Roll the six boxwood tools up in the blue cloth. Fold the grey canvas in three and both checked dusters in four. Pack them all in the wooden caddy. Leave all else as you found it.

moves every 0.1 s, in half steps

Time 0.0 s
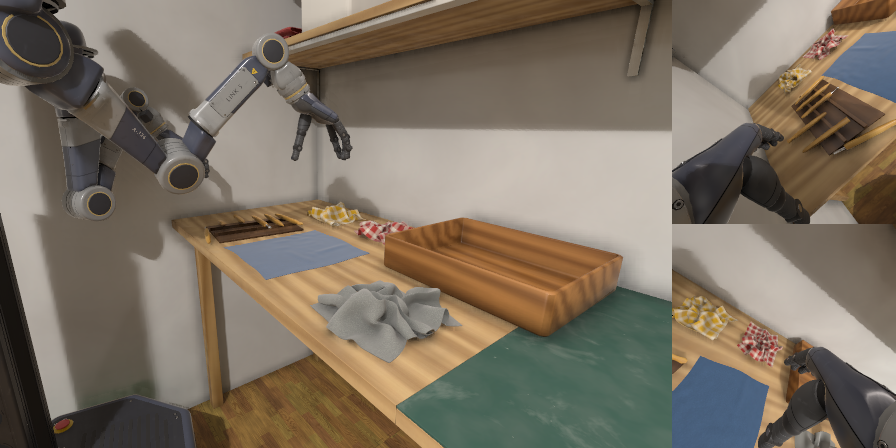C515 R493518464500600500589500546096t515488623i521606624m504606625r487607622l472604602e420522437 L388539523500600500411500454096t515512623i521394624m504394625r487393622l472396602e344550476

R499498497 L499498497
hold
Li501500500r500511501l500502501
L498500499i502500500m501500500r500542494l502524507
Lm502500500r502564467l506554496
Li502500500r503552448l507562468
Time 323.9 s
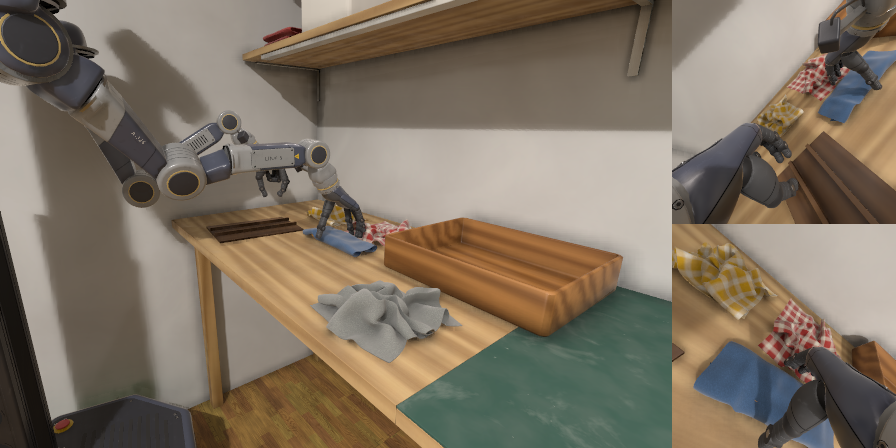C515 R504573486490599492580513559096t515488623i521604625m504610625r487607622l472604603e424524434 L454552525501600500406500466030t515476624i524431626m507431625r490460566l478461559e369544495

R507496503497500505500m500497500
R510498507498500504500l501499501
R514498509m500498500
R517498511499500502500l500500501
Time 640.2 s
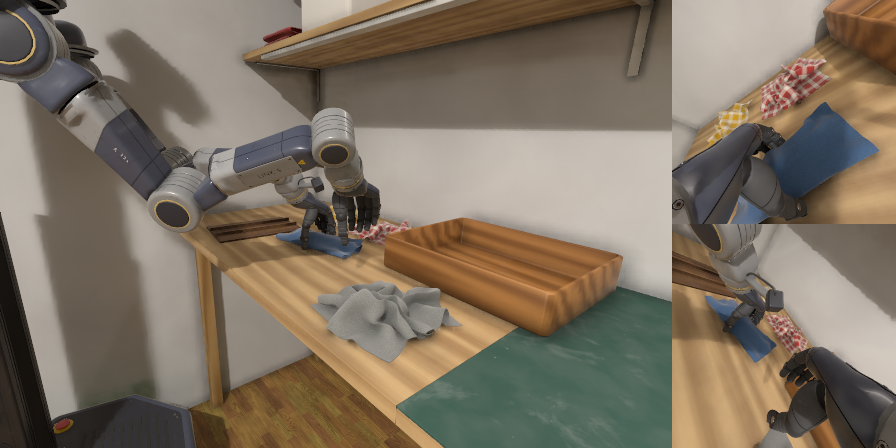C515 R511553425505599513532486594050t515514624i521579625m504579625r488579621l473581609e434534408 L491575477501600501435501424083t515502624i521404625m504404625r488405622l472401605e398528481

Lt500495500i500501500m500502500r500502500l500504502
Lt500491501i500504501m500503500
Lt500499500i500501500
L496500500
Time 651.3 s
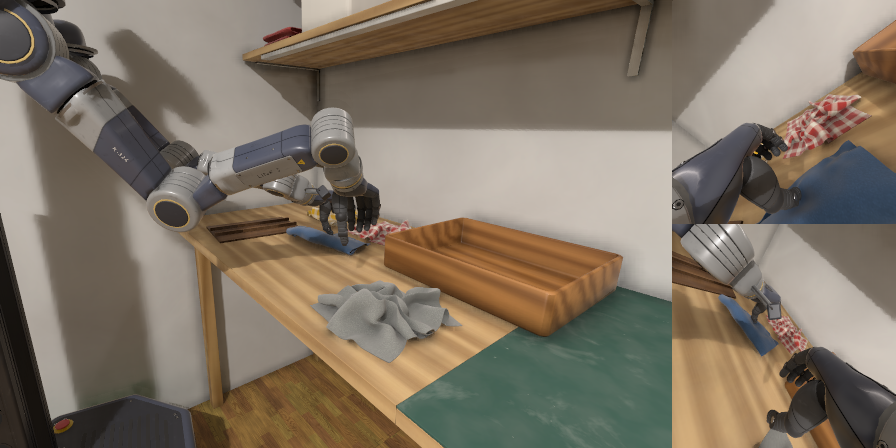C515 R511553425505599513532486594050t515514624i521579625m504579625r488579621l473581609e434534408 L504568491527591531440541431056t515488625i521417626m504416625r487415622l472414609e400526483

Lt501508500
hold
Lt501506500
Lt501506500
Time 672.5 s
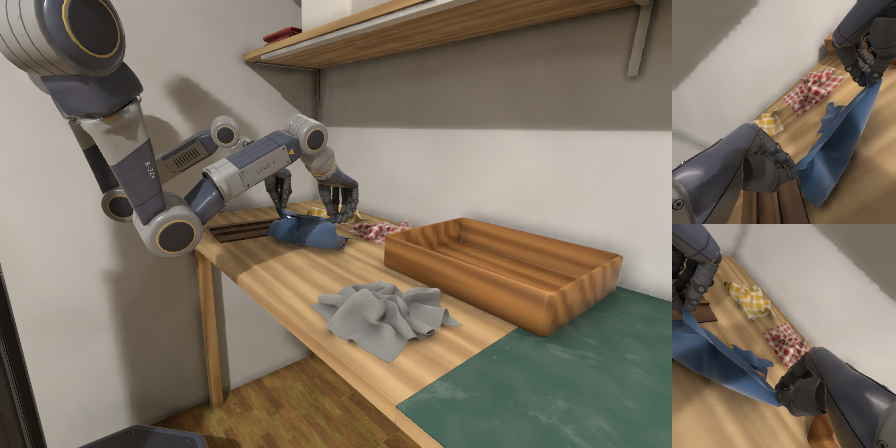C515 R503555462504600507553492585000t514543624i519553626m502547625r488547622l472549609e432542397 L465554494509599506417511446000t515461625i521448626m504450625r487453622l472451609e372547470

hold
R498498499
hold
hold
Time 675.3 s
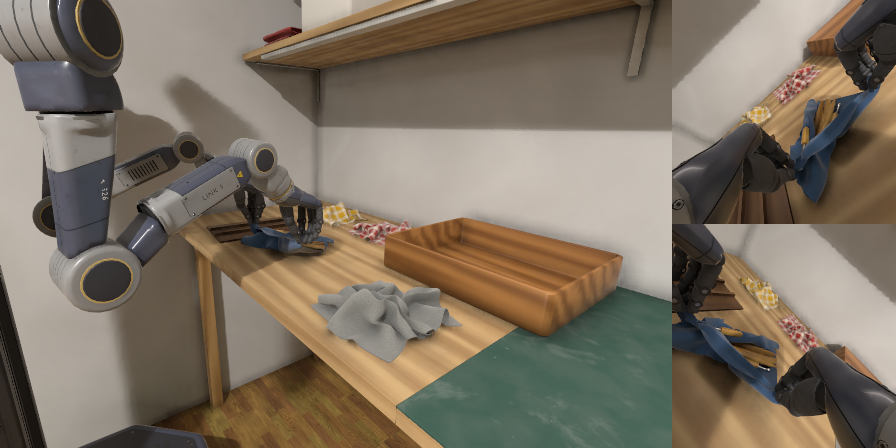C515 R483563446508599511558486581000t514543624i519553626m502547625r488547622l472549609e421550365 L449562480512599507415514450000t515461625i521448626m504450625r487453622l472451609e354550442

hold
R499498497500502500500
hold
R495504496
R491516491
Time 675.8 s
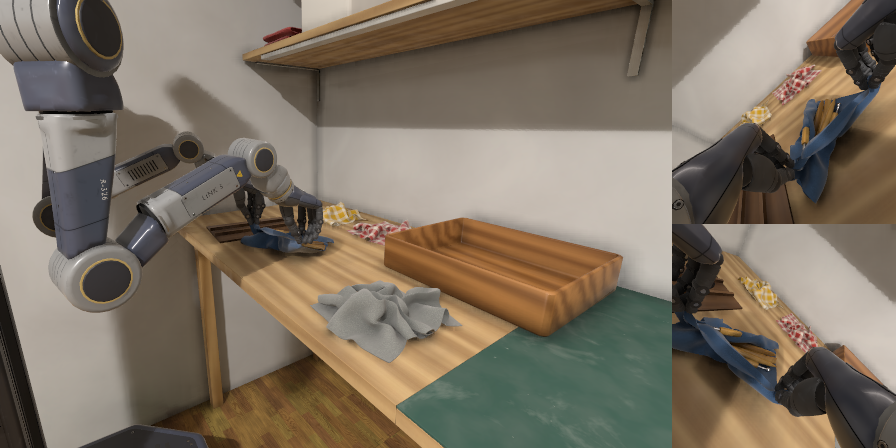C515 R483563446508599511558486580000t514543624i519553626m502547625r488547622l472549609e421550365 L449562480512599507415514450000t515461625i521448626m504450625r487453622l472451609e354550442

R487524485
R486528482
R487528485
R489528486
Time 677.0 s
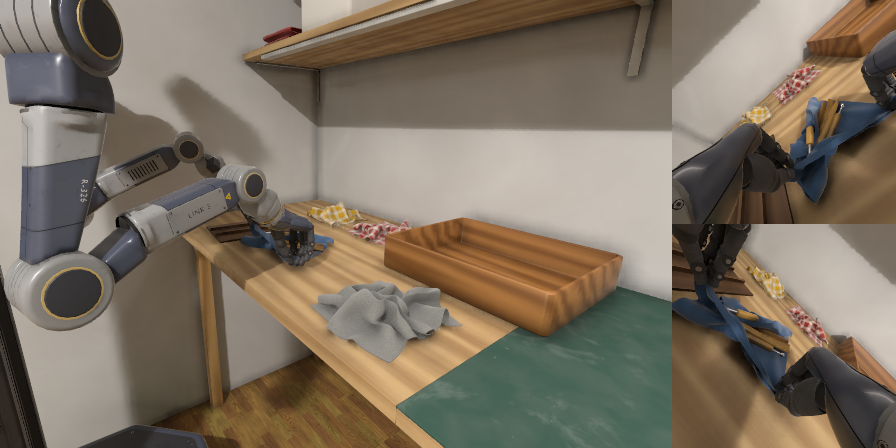C515 R479574441508599511558486580000t514543624i519553626m502547625r488547622l472549609e420549351 L449562480512599507415514450000t515461625i521448626m504450625r487453622l472451609e354550442

Rt504520491i501486495m502496497r499503500l499503500
Rt502502497i502500498m501508499r499511500l499512501
Rt501487500i501507498m500517500r499517500l499520501
Rt500483500i499515499m500518500r500513500l500516500
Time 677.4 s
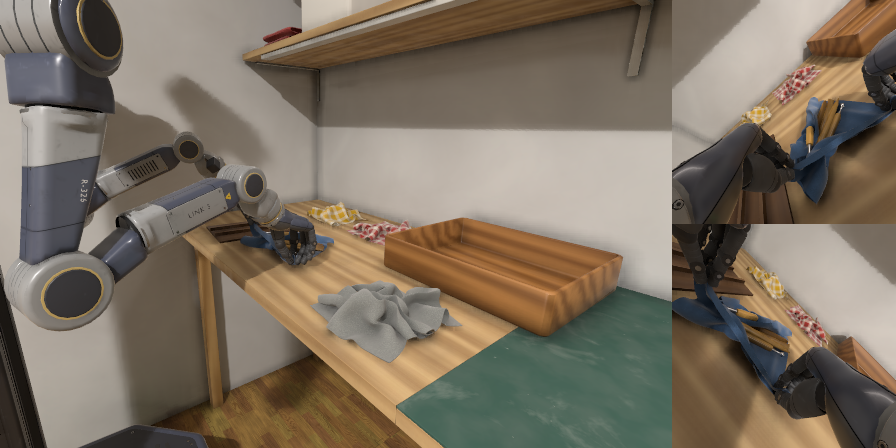C515 R479574441508599511558486580000t515543623i522554626m503551625r487553622l471556610e420549351 L449562480512599507415514450000t515461625i521448626m504450625r487453622l472451609e354550442

Rt500481501i499516499m501515500r501508499l501507499
Rt500491501i500509501m501507500r501506500l501504499
Rt500498500m501502500
hold
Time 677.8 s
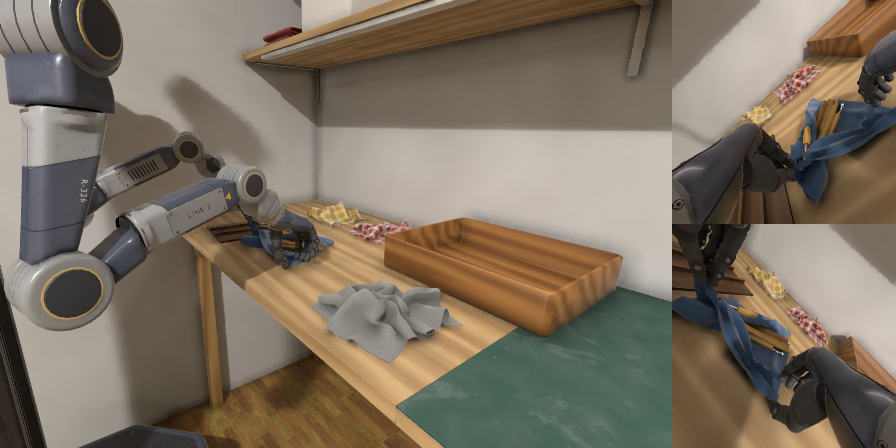C515 R479574441508599511558486580029t515525624i521569625m504568625r487566622l472568609e420549351 L449562480512599507415514450000t515461625i521448626m504450625r487453622l472451609e354550442

Ri500499500r500501500
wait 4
R497500501
hold
hold
hold
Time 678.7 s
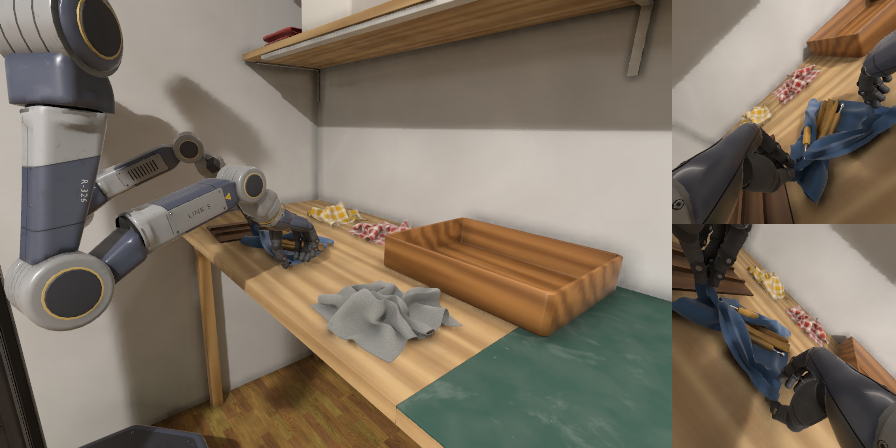C515 R479574441508599511558486580027t515526624i521568625m504568625r488568622l472570609e420549351 L449562480512599507415514450000t515461625i521448626m504450625r487453622l472451609e354550442

R500496500t500498501i500502500m500502501r500502500l500502500
R501484498500498500500r500503500
R501470498500494500500m500502500l500502500
R503462499497492501500r500501500
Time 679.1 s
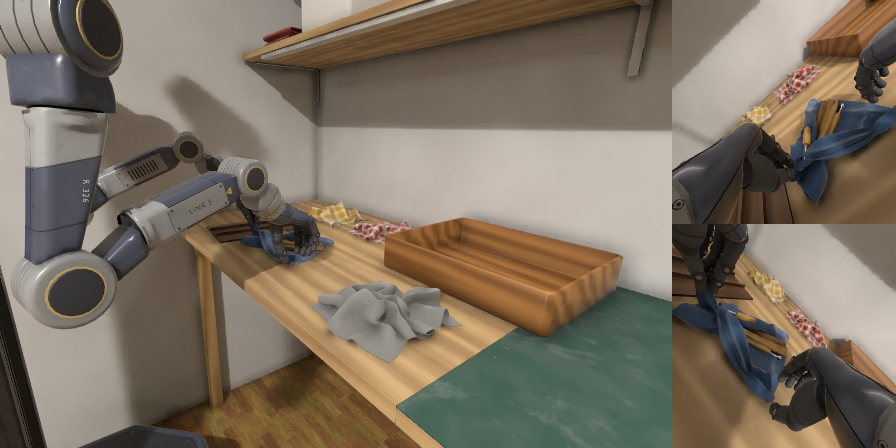C515 R479570441507599511556486582031t515524625i521570626m504569625r488570622l472572609e420549353 L449562480512599507415514450000t515461625i521448626m504450625r487453622l472451609e354550442

R505462503497492501500
R509468509497488501500
R515476514497484501500
R524478525496480503500
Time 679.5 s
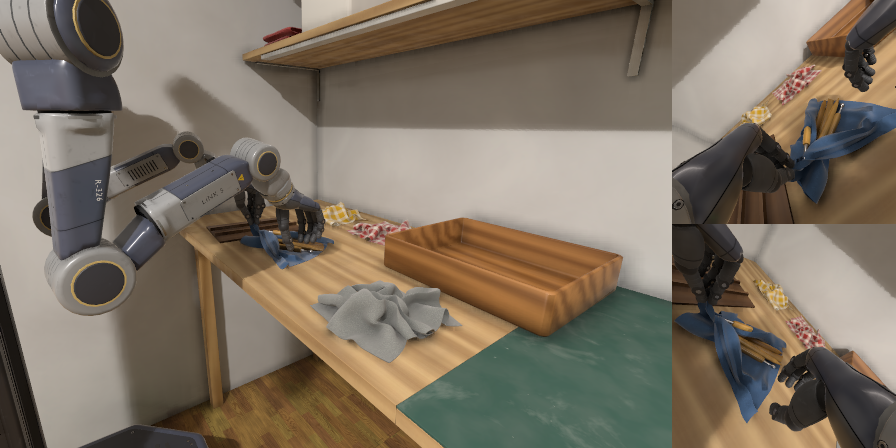C515 R482564443505599510547489587031t515524625i521570626m504570625r488570622l472572609e421550363 L449562480512599507415514450000t515461625i521448626m504450625r487453622l472451609e354550442

R530480535496476503500
R535482542497474501500e521486604
R535484546497474501500
R533488547497474501500
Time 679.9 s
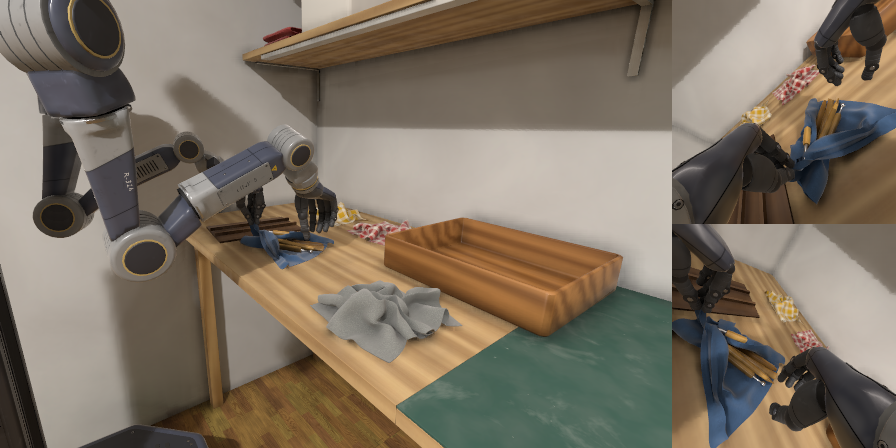C515 R490560453502600508529492595031t515524625i521570626m504570625r488570622l472572609e426548385 L449562480512599507415514450000t515461625i521448626m504450625r487453622l472451609e354550442

R532492544496474498500
R526498548498476499500
R520504550497478501500
R518512555497478501500
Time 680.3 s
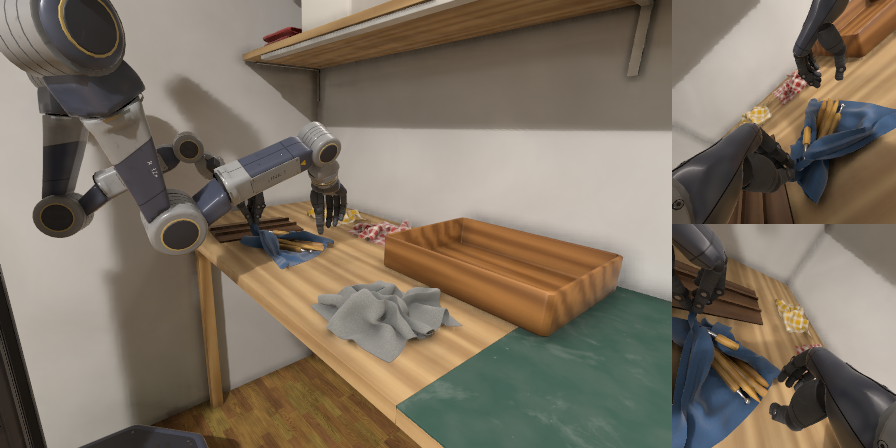C515 R496561464500600505511495599031t515524625i521570626m504570625r488570622l472572609e434541398 L449562480512599507415514450000t515461625i521448626m504450625r487453622l472451609e354550442

R516518559498480499500
R513520560498482499500
R509518555498482499500
R508516544498486499500
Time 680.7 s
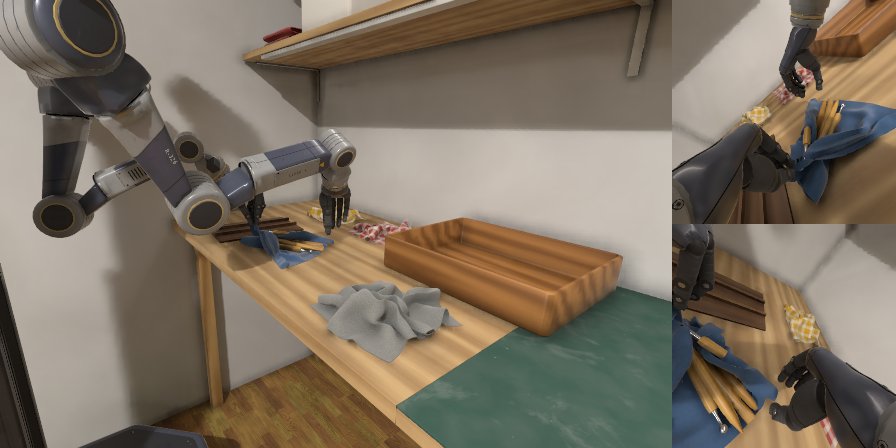C515 R498565476499600503498497600031t515524625i521570626m504570625r488570622l472572609e442535407 L449562480512599507415514450000t515461625i521448626m504450625r487453622l472451609e354550442

R507512532499490497500
R503506517501494498500
hold
hold
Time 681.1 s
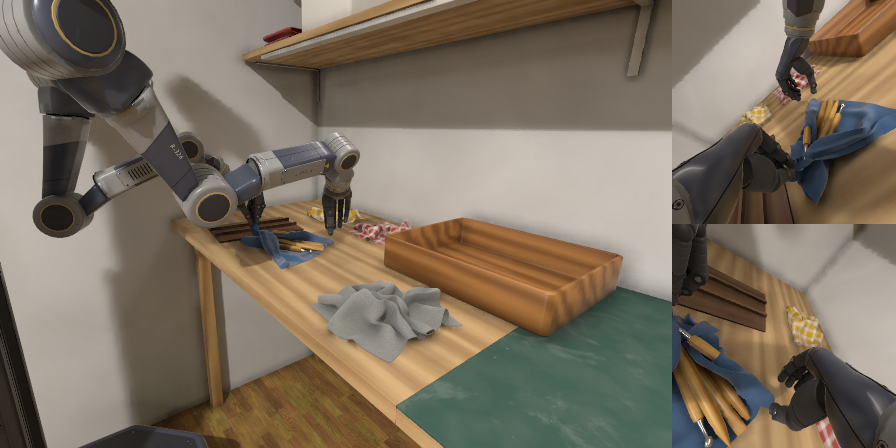C515 R499567480500600503493497600031t515524625i521570626m504570625r488570622l472572609e444532409 L449562480512599507415514450000t515461625i521448626m504450625r487453622l472451609e354550442

hold
hold
hold
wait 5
R498508499
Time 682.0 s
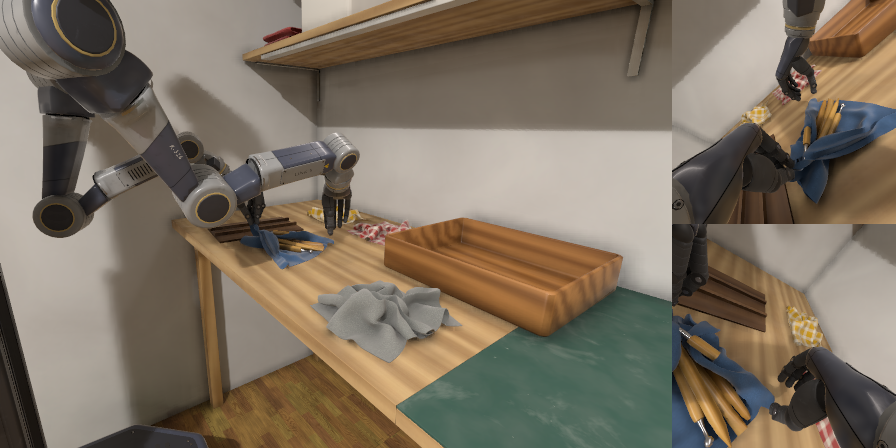C515 R499567480500600503493497600031t515524625i521570626m504570625r488570622l472572609e444532409 L449562480512599507415514450000t515461625i521448626m504450625r487453622l472451609e354550442

R496520498
R495528497
R496528498
R496526498
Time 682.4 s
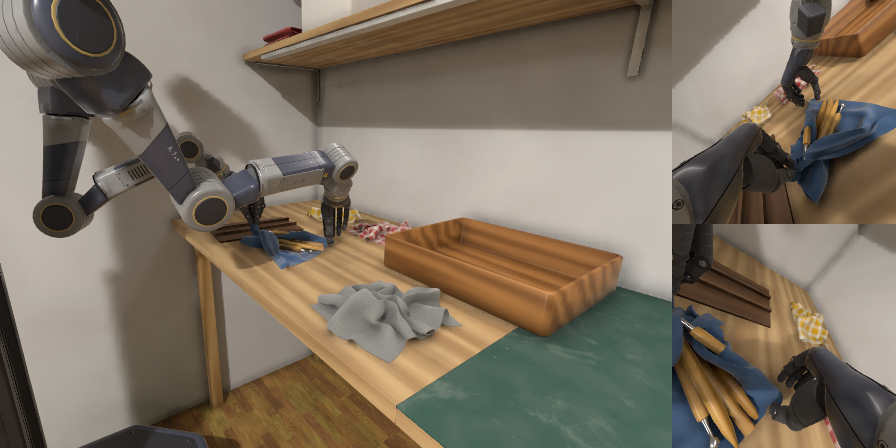C515 R499573480500600503493497600031t515524625i521570626m504570625r488570622l472572609e444533408 L449562480512599507415514450000t515461625i521448626m504450625r487453622l472451609e354550442

R497520496
R497510496
hold
hold
Rt500504499i500497500m500498500r500497500l500497500
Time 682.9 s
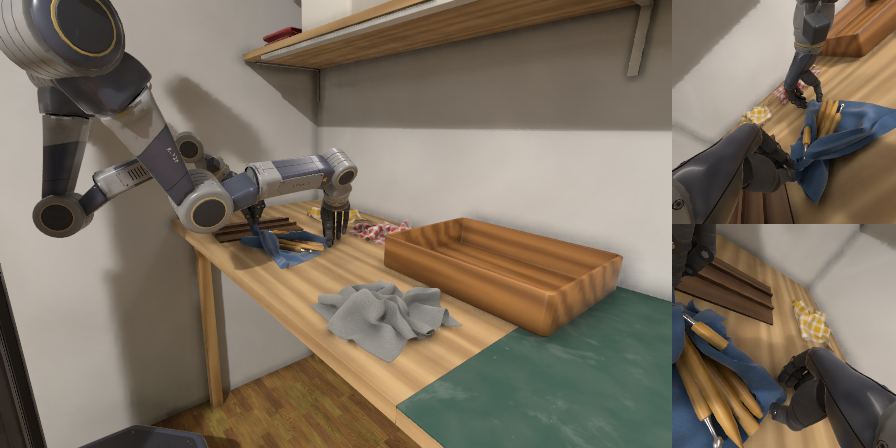C515 R499575480500600503493497600031t515524625i521570626m504570625r488570622l472572609e443534407 L449562480512599507415514450000t515461625i521448626m504450625r487453622l472451609e354550442

Rt500507500i500495500m500495500r500495500l500495500
Rt500506500i500495500r500495500l500495500
Rt500505500i500494500m500495500r500495500l500495500
Rt500506500i500494500m500495500r500495500l500495500
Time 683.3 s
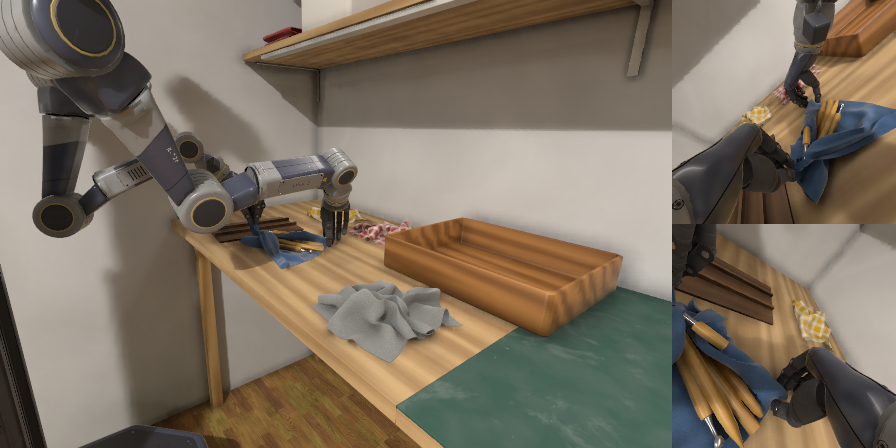C515 R499575480500600503493497600020t515529625i521563626m504564625r488564622l472566609e443534407 L449562480512599507415514450000t515461625i521448626m504450625r487453622l472451609e354550442

Rt500506500i500494500m500495500r500495500l500495500
Rt500506500i500494500m500495500r500495500l500495500
Rt500507499i500494500m500495500r500495500l500495500
Rt500507499i500494500m500495500r500494500l500495500
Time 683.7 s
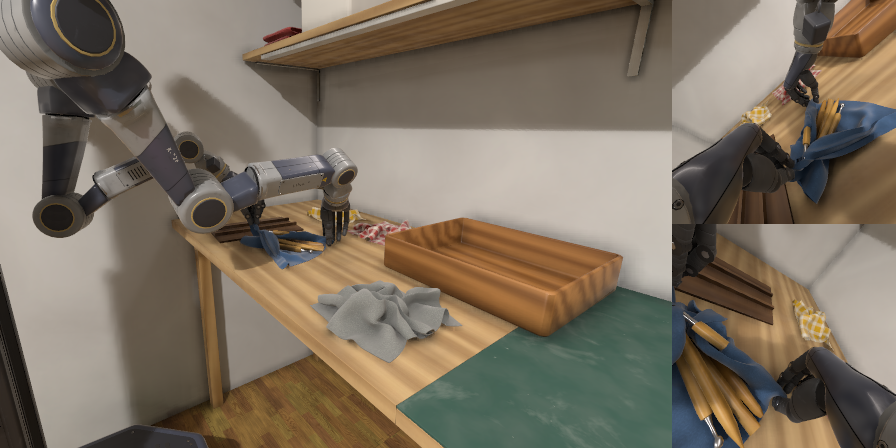C515 R499575480500600503493497600009t515534625i521557626m504559625r488559622l472560609e443534407 L449562480512599507415514450000t515461625i521448626m504450625r487453622l472451609e354550442

Rt500507499i500493499m500495500r500494500l500494500
Ri500493499m500495500r500494500l500494500
Rt500505500i500493499m500495500r500494500l500494500
Rt500506500m500495500r500494500l500494500
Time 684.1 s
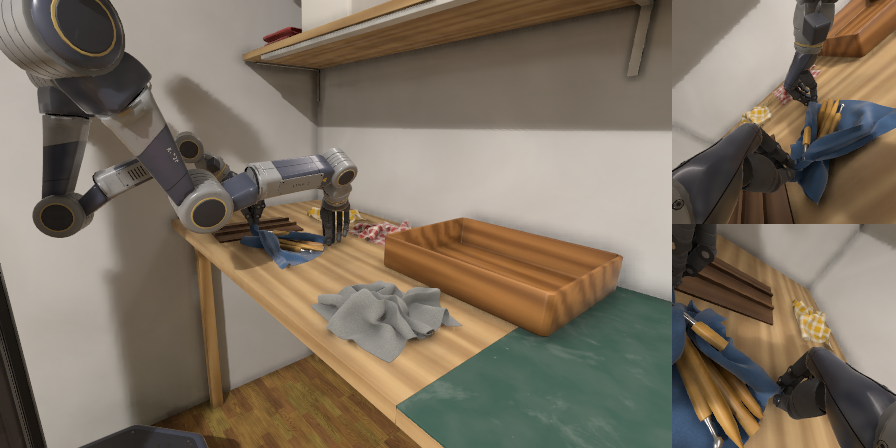C515 R498575480500600503493497600000t515538625i522552626m504552626r487550622l472552610e443534407 L449562480512599507415514450000t515461625i521448626m504450625r487453622l472451609e354550442

Rt500504500i499496499m500494500
Rt501508497i499494498m500498499
Rt502522492i498487495m500495497
Rt504535484i497479491m501492495
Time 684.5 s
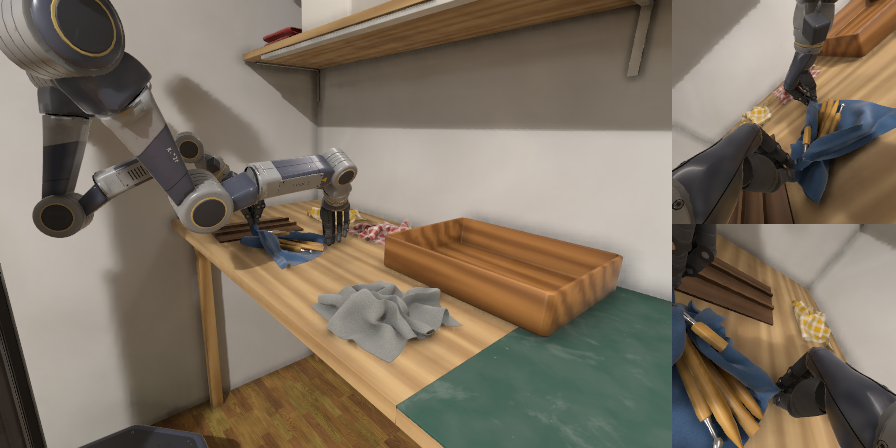C515 R498575480500600503493497600000t514539625i522551626m504550626r487547622l472549609e443534407 L449562480512599507415514450000t515461625i521448626m504450625r487453622l472451609e354550442

Rt505540480i497477489m501490494
hold
hold
hold
hold
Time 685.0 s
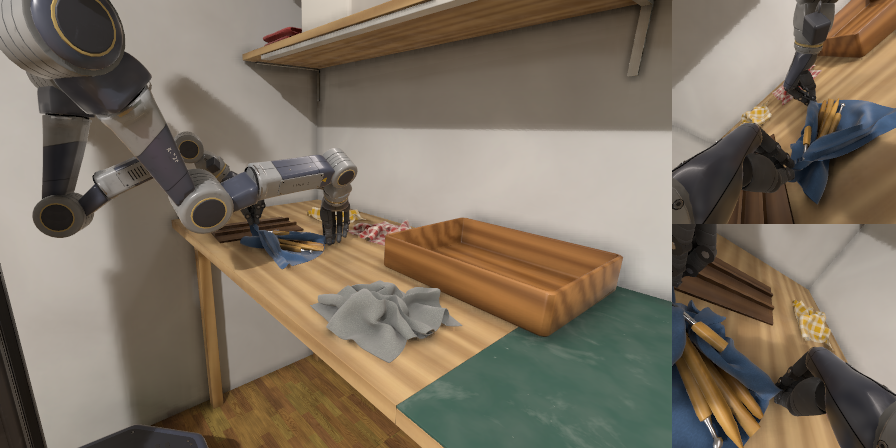C515 R498575480500600503493497600000t514540625i522552626m503550625r487547622l472549609e443534407 L449562480512599507415514450000t515461625i521448626m504450625r487453622l472451609e354550442

hold
hold
hold
hold
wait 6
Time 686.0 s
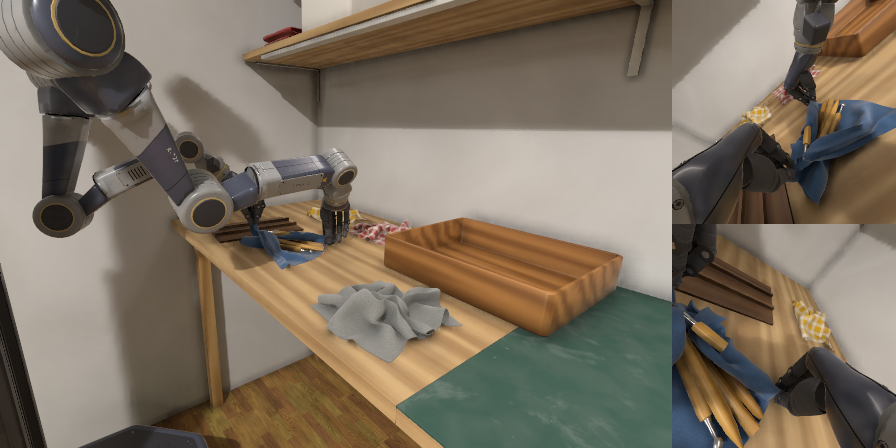C515 R498575480500600503493497600000t514540625i522552626m503550625r487547622l472549609e443534407 L449562480512599507415514450000t515461625i521448626m504450625r487453622l472451609e354550442

hold
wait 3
R500500500 L496500498500502500500
R503498499 L492502498
L490504497
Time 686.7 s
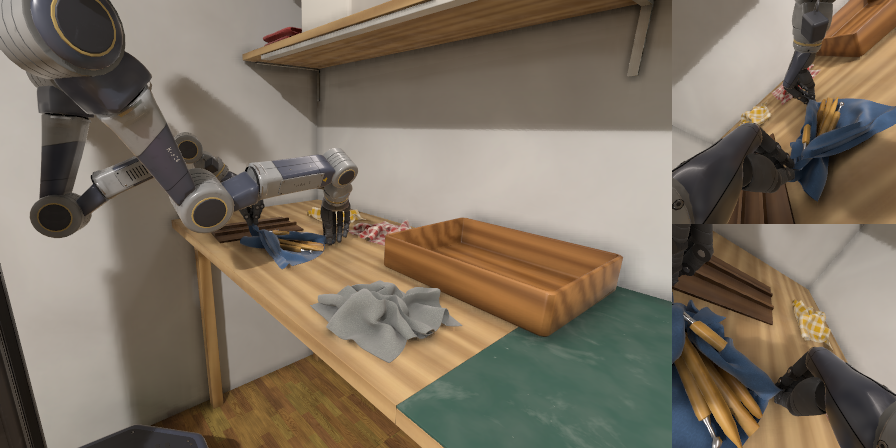C515 R499575480500600503493497600000t514540625i522552626m503550625r487547622l472549609e443534407 L448562480512599507414514451000t515461625i521448626m504450625r487453622l472451609e353549441

R504496500 L491502496
R504496500 L491502496500502500500
R505496498 L490504497
R505494498 L488504497500502500500
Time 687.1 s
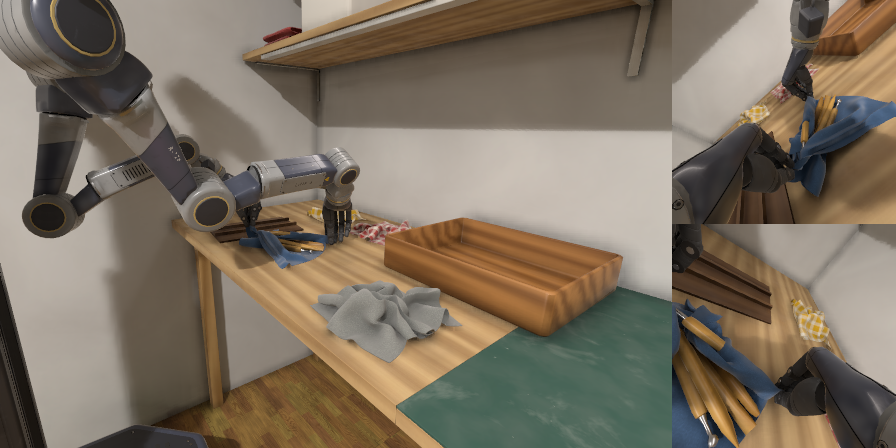C515 R500574480500600503493497600000t514540625i522552626m503550625r487547622l472549609e444533407 L446563480512599507414514452000t515461625i521448626m504450625r487453622l472451609e352549438

R504494500 L487504496
R504494500 L488504497
L490504497501502498500
R503496499 L490504497
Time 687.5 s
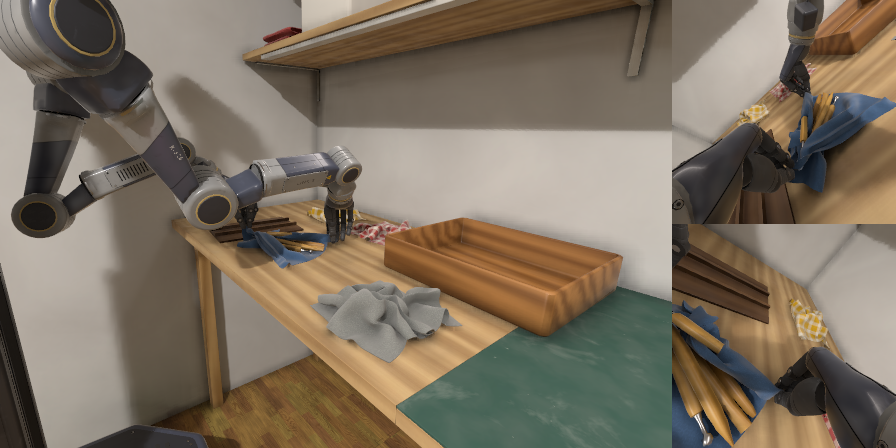C515 R501574480500600503493497600000t514540625i522552626m503550625r487547622l472549609e445533408 L444564479512599507413514452000t515461625i521448626m504450625r487453622l472451609e350548434

R503496499 L490504497500502500500
R503496499 L493502497
L495502497
R501498498
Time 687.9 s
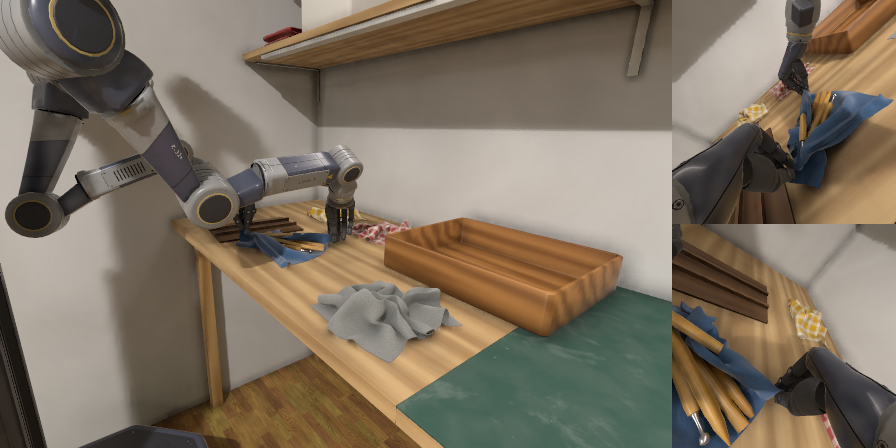C515 R502573480500600503493497600000t514540625i522552626m503550625r487547622l472549609e446532408 L442565479513599506413514453000t515461625i521448626m504450625r487453622l472451609e349547431

hold
hold
hold
hold
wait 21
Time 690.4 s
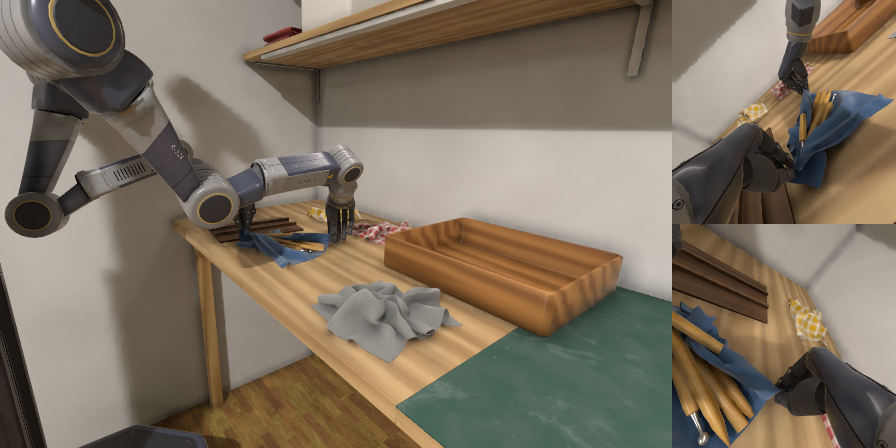C515 R502573480500600503493497600000t514540625i522552626m503550625r487547622l472549609e446532408 L442565479512599506413514453000t515461625i521448626m504450625r487453622l472451609e349547431

hold
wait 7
R503498499
R507498499500502500500 L496500498
R512498497500504500500 L495500497500502500500
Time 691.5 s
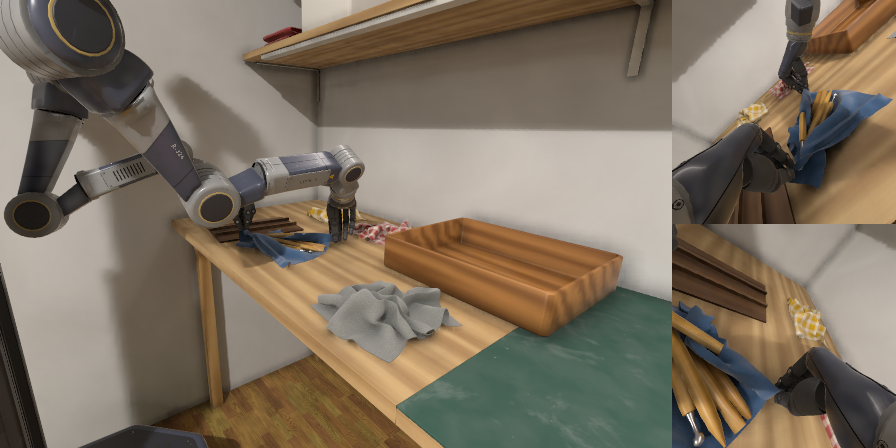C515 R503573480500600503493497600000t514540625i522552626m503550625r487547622l472549609e446532408 L442565479512599506413514453000t515461625i521448626m504450625r487453622l472451609e349547431

R515498496500504500500
R517500497500504500500 L497500496
R517500497500504500500 L497500496
R519498498500506500500 L496500498500502500500
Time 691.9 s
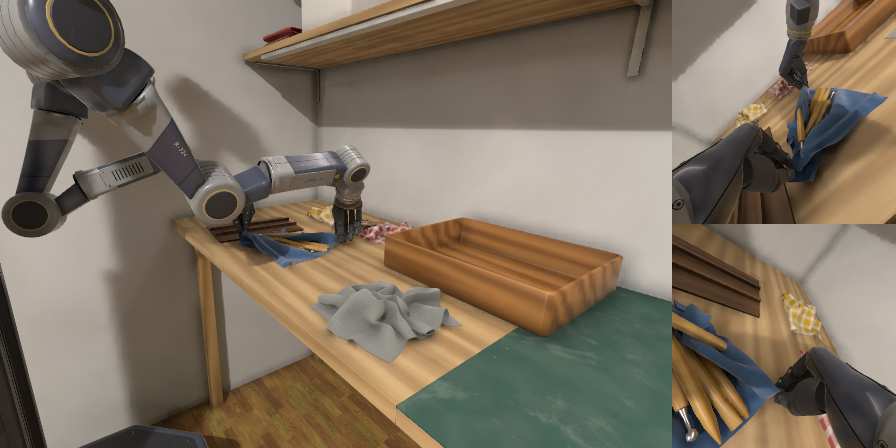C515 R506573480499600503497497600000t514540625i522552626m503550625r487547622l472549609e448531409 L442565479512599506412514454000t515461625i521448626m504450625r487453622l472451609e348547430

R519498498500506500500 L496500498
R519500498501506498500 L495500496
R519500498
R520500496500504500500 L496500498502502501500
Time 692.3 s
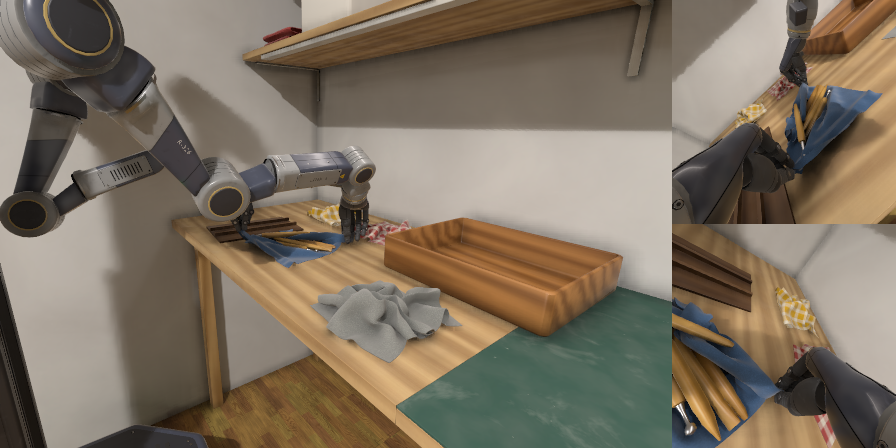C515 R511574480500600503501497600000t514540625i522552626m503550625r487547622l472549609e451529409 L441566478512599506412514455000t515461625i521448626m504450625r487453622l472451609e348546430

R520498496500506500500 L495500497
R517498497500506500500 L495500497500502500500
R516498499500504500500
R514498498500504500500 L496500498e503498490
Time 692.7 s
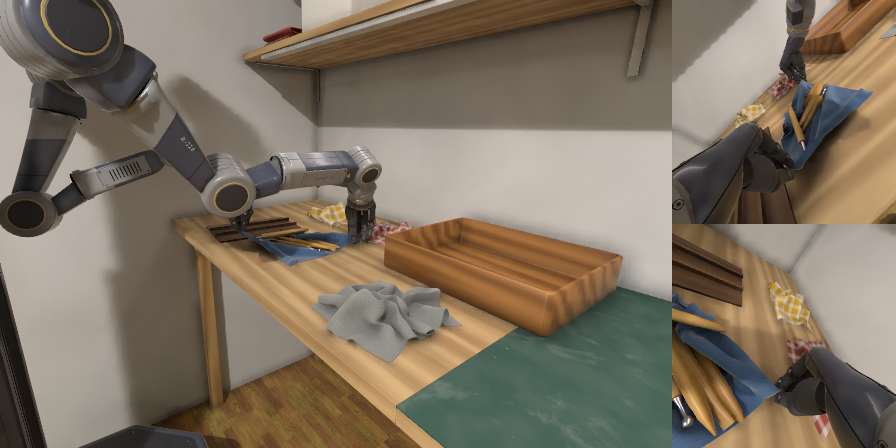C515 R515574479500600503505497600000t514540625i522552626m503550625r487547622l472549609e453527410 L440566478512599506411514456000t515461625i521448626m504450625r487453622l472451609e347546429

R512498497501504498500 L496502498e503498490
R510498498 L496500498
R507500499500502500500 L496500498500502500500
Rt506537480
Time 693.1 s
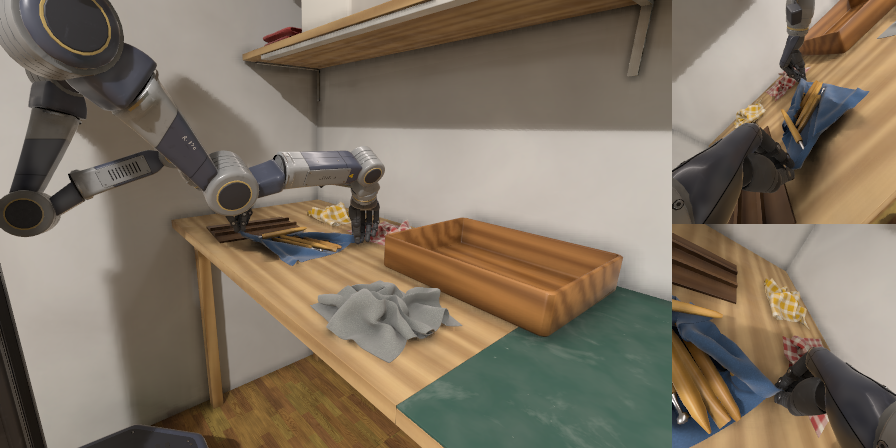C515 R518574479500600503507497600000t514541625i522552626m503550625r487547622l472549609e455526410 L440566478512599506411514457000t515461625i521448626m504450625r487453622l472451609e347546427

R501498498
hold
L499498497
hold
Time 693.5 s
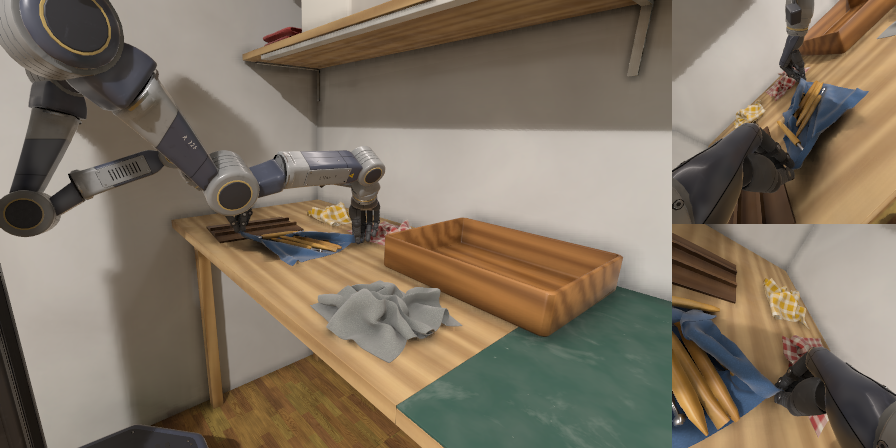C515 R518574479500600503507497600000t514541625i522552626m503550625r487547622l472549609e455526410 L440566478512599506411514457000t515461625i521448626m504450625r487453622l472451609e347546427

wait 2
Rt504528487i498485493m501496497r500504500l499504500
Rt502506496i499501499m501507500r499514501l499510501
Rt501488499i499513500m501514500r499517500l499516500
Rt501484500i500515500r501512500l501517500
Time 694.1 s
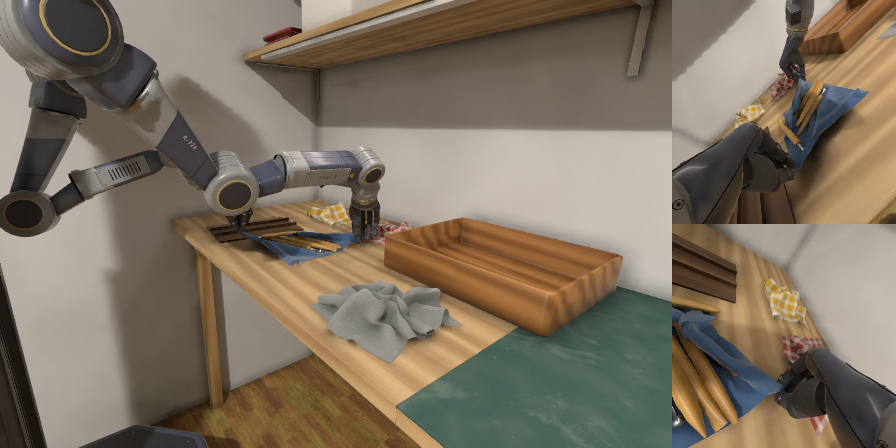C515 R518574479500600503507497600001t514541623i521556626m504556625r487559622l471558610e455526410 L440566478512599506411514457000t515461625i521448626m504450625r487453622l472451609e347546427

Rt501482501i500516499m500513500r501508499l501511499
Rt500492500i500506499m500506500r501505500l501506499
hold
Rt500501500i500498500r500502500l500501500
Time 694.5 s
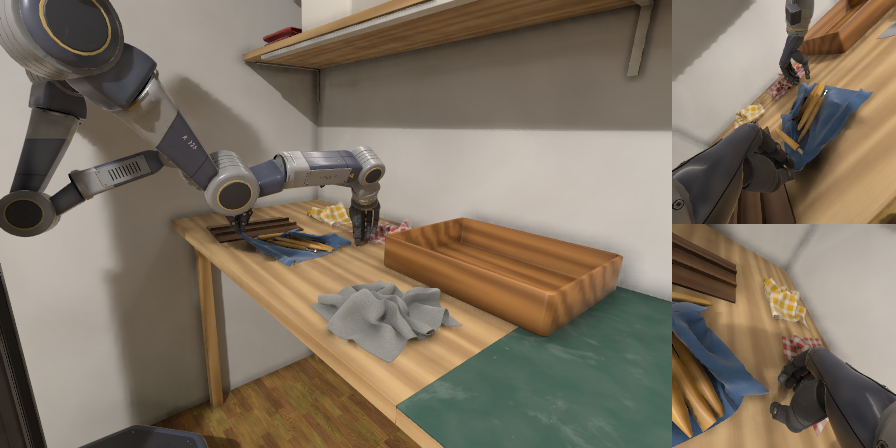C515 R518574479500600503507497600028t515525624i521569625m504568625r488567622l472570609e455526410 L440566478512599506411514457000t515461625i521448626m504450625r487453622l472451609e347546427

hold
hold
Rt500501500
hold
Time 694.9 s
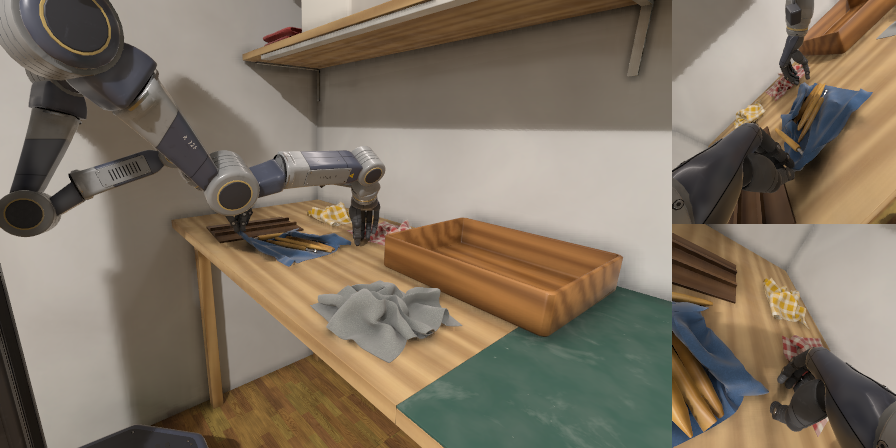C515 R518574479500600503507497600027t515526624i521568625m504568625r488568622l472570609e455526410 L440566478512599506411514457000t515461625i521448626m504450625r487453622l472451609e347546427

hold
R496482498500498500500t500498500i500502500m500502500r500502500l500502500
R494464499500494500500t500496500i500504500m500504500r500504500l500504500e499490511
R493454501503490499500
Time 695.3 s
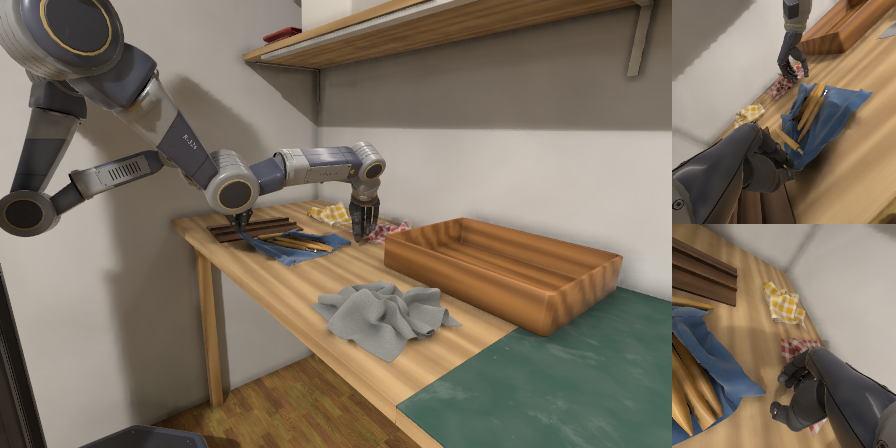C515 R517570479500600503505497600030t515525624i521569625m504569625r488570622l472572609e455526411 L440566478512599506411514457000t515461625i521448626m504450625r487453622l472451609e347546427

R490456502503488499500i500502500
R481464502500486500500 L498498499501500498500
R471472506500484500500 L496498498502502496500
R458476513500480500500 L494496499503506495500
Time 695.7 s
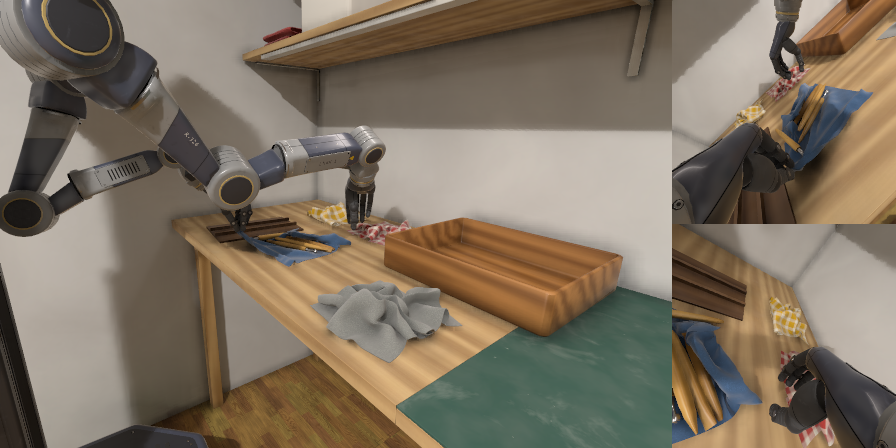C515 R513562480500600504494496600034t515522624i521571625m504572625r488572622l472574609e454524412 L440566478514599507411515457000t515461625i521448626m504450625r487453622l472451609e347545426

R446476516500476500500 L493494501503506495500
R436478518500474500500 L493492501503508493500
R434484517499474502500 L493492501504508491500
R434488517499476502500 L492492498502508492500
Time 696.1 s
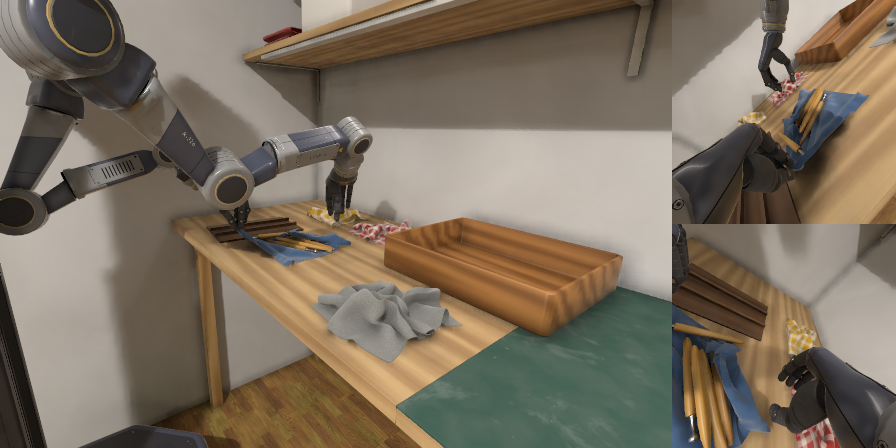C515 R502558484500600504478496597034t515522624i521571625m504572625r488572622l472574609e451525414 L439565478518598508410520462000t515461625i521448626m504450625r487453622l472451609e345544423

R436492513500478500500 L494492499502508492500
R435496511500478500500 L493492501503508493500
R436498509500480500500 L493492501503508493500
R435498506500482500500 L493492501503508493500
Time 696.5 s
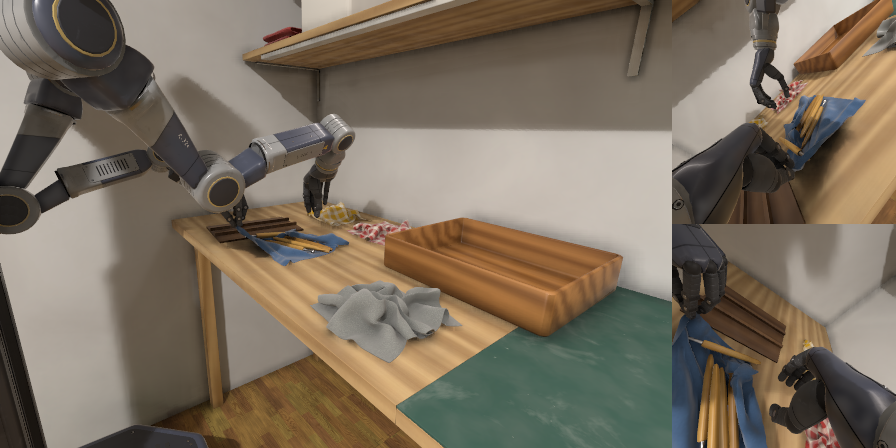C515 R488557487499600503461496592034t515522624i521571625m504572625r488572622l472574609e446527415 L438563479524597509409526468000t515461625i521448626m504450625r487453622l472451609e343542421

R434498503500482500500 L494494499503508493500
R437498503499482502500e472508502 L494494499502508492500
R441500502499484502500e474506503 L494494499502508492500
R451500501500486500500 L494494499501506494500
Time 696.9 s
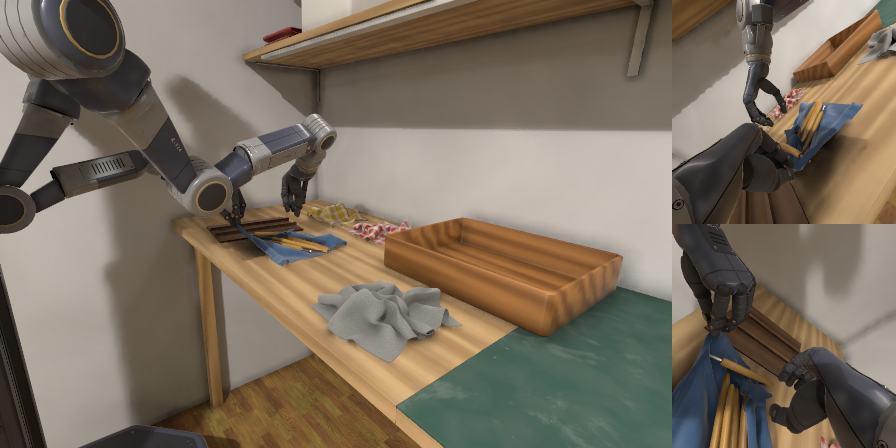C515 R473557488498600503448497585034t515522624i521571625m504572625r488572622l472574609e440529414 L437562479531595509409533475000t515461625i521448626m504450625r487453622l472451609e342542420

R462500500500490500500 L496496500502504496500
R480498499
L498498499
hold
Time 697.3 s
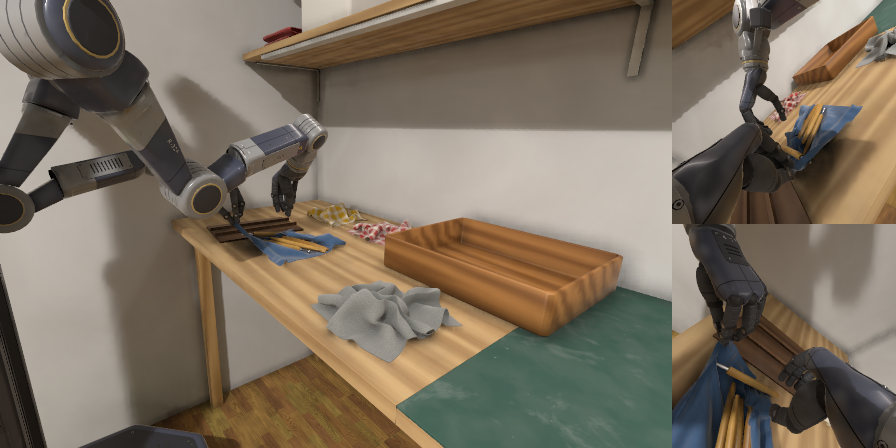C515 R468557489498600503444497583034t515522624i521571625m504572625r488572622l472574609e438530414 L436561479533594509409534477000t515461625i521448626m504450625r487453622l472451609e342541419

hold
hold
hold
R488504497498494504500t500505500i500495500m500495500r500495500l500495500
R480512495494490508500
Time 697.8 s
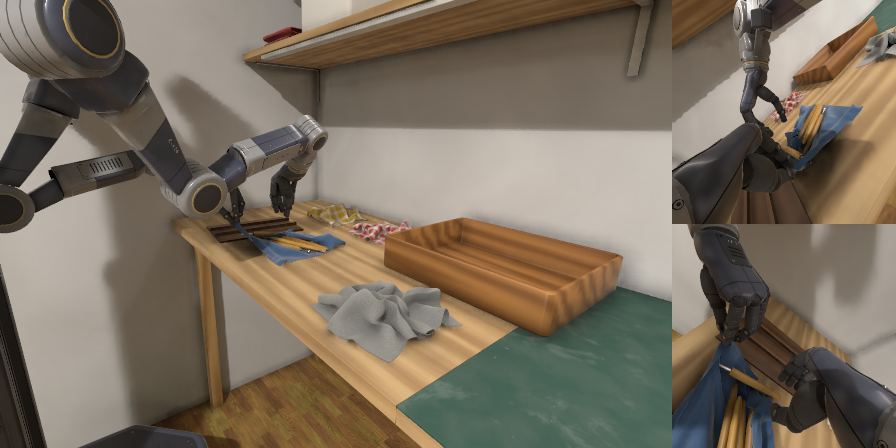C515 R466558488496600501442497581030t515524624i521569625m504569625r488569622l472572609e438530414 L436561479533594509409534477000t515461625i521448626m504450625r487453622l472451609e342541419

R473516496488488510500
R469516496488486510500t500506499i500497499m500499500
R469518496488486510500t500501500i500499500m500499500
R470522494488488510500t500504499i500497500
